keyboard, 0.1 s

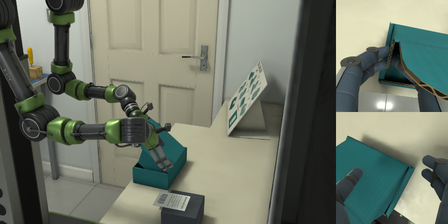R -6 649 1158, 46 81 35, 19 30 -94, 93, tips 0 -55 145, 12 54 147, -12 55 147. L -24 686 1362, 76 61 -24, -27 -4 -96, 0, tips 0 3 144, 12 -10 146, -12 -14 143. Base. Camera 1563, 0 39 92, 100 -1 0

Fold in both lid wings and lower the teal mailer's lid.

R> d9 f6 w16 i1 q3 j1
